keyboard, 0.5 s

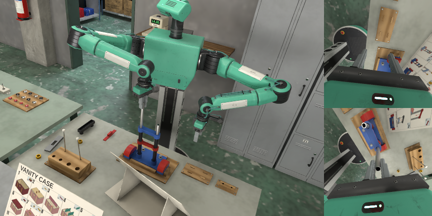R -23 740 1128, 0 100 0, -67 0 -74, 15. L 293 901 1112, -1 100 1, -46 0 -89, 60. Base. Camera 1141, 6 55 83, 99 -10 0

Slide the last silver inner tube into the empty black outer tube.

R> f89 s1 x15
